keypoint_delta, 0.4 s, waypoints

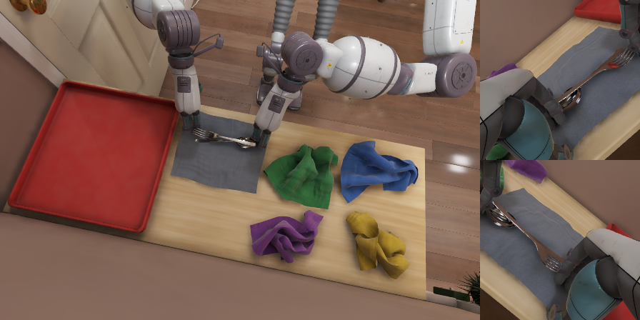R -113 743 370, 0 100 0, -4 0 -100, 34, tips 21 31 153, 30 85 155, 6 85 154. L 96 742 324, 0 100 1, 38 -1 92, 34, tips 21 -31 153, 30 -85 154, 6 -85 154. Base. Camera 765, 3 96 29, 100 -3 0

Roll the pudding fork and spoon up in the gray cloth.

R500504500500500504500500495t500500500i500500500m500500500 L500506500t500500500i500500500m500500500
